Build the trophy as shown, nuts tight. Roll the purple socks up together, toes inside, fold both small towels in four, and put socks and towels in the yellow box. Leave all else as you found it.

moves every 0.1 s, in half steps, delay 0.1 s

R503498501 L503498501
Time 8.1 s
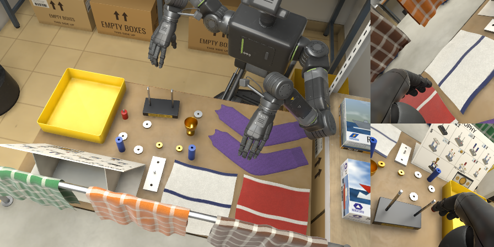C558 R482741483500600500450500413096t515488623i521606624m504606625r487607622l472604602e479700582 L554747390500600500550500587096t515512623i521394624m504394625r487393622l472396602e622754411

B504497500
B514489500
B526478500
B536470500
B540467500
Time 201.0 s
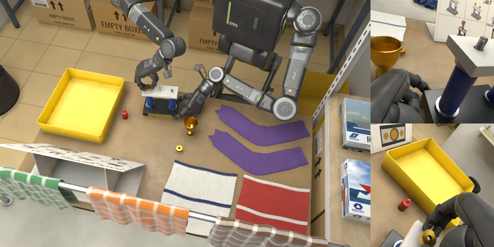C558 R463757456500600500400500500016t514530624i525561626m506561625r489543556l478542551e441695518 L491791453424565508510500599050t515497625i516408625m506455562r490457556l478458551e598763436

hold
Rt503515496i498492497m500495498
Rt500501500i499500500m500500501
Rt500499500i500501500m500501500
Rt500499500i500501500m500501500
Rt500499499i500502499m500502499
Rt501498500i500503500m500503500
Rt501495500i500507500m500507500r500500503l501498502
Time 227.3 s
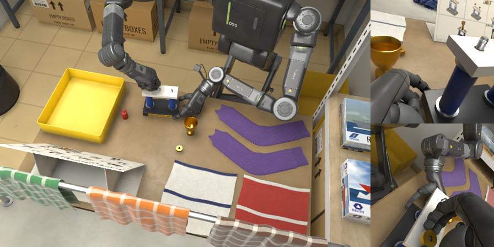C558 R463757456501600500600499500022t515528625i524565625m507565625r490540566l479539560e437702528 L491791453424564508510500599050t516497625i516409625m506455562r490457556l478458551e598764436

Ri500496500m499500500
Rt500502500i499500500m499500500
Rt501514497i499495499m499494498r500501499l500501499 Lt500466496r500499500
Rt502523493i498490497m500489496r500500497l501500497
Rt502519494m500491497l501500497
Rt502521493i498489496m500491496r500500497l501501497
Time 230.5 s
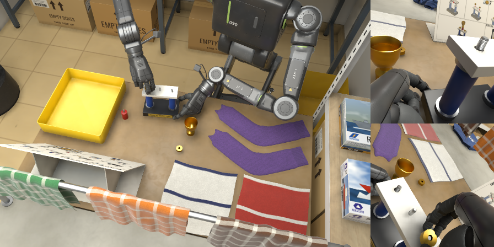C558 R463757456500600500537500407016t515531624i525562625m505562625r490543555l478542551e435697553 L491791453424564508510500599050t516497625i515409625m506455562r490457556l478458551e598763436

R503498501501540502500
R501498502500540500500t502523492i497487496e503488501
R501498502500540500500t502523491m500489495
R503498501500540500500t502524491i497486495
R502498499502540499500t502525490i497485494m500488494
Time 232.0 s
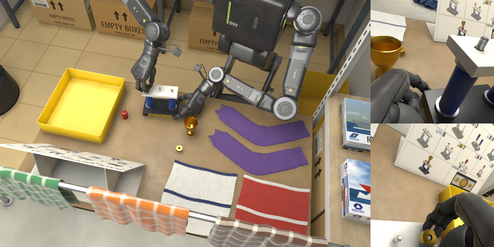C558 R463757456500600500440500420015t517531624i525562625m505561624r490543555l478542551e436692542 L491791453424564508510500599050t516497625i516409625m506455562r490457556l478458551e598763436

R501498502500540500500
R501496502502540499500
R501496502503540501500
R501498502503540501500
R501498502501540502500e514490457
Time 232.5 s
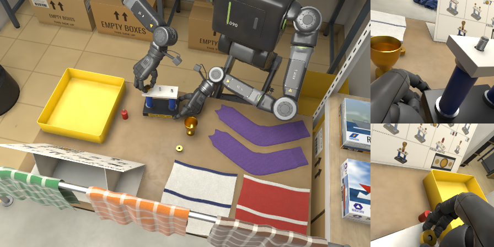C558 R463757456500600500417500444015t516531624i525562625m505561624r490543555l478542551e438690532 L491791453424564508510500599050t516497625i516409625m506455562r490457556l478458551e598763436

R501496502500540500500
R501496502500540500500
R501498502502540499500
R501498502502540499500
R501496502503538501500
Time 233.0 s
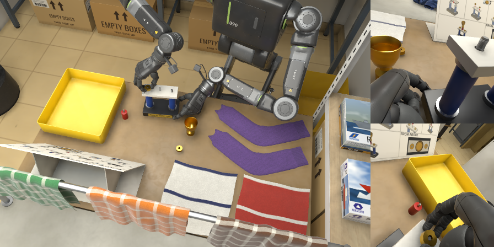C558 R463757456500600499403500475015t516530624i524561625m505561624r490543555l478542551e441689523 L491791453424564508510500599050t516497625i516409625m506455562r490457556l478458551e598763436

R502496503501532502500e512492474
R502496503500524500500
hold
R502496503502504499500
hold
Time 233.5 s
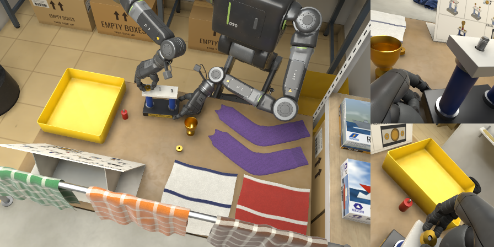C558 R463757456500600499400500499015t515530624i524561625m505561624r490543555l478542551e443688517 L491791453424564508510500599050t516497625i516409625m506455562r490457556l478458551e598764436

hold
Rt500522492i497489496m501491496
Rt500508498i499496499m500497499
Rt500499500i500501500m500501500
Rt500499500
R503498501500500500500t500499500i500501500m500502500
R503498501t500499500i500502500m500502500
Rt500495500i500505500m500505500r500499502l500499501
Ri500505500m501505501l501498504
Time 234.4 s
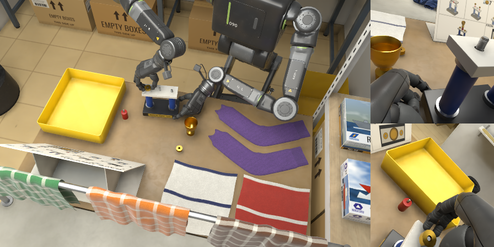C558 R463757456500600500400500500021t516527624i525564625m505563625r490543555l478542551e443688517 L491791453424564508510500599050t516497625i516409625m506455562r490457556l478458551e598763436

Rt500497500i499503500r500499505l500499503
Rm501502500r500499504l501498505
R503498501500498500500t500501500i499501500r500499507l500500503
R503498501500486500500m500501500l500500503
R503498501500470500500r500500504l500500502
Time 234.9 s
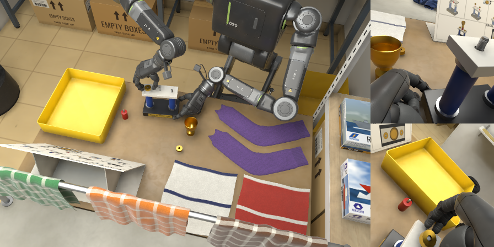C558 R463757456500600500400500499030t515523624i524569625m506569625r490541562l478540556e443688517 L491791453424564508510500599050t516497625i516409625m506455562r490457556l478458551e598763436

R503496501500448500500
R503496501500434500500
R502498503500426500500l500500501e478502569
R502498503500424500500
R503496501498424501500
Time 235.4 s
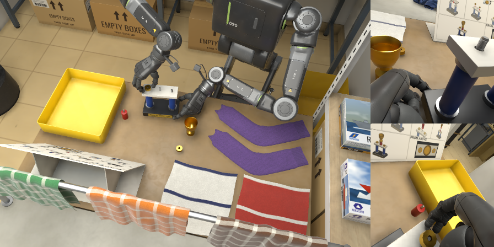C558 R463757456500600501410501456030t516524624i523570625m506569625r490541566l478540558e439689528 L491791453424564508510500599050t515497625i516409625m506455562r490457556l478458551e598763436

R503498501498424501500l501499501
R503498501500426500500
R503498501499426498500e492514568
R503498501499424498500
R501498502499424498500
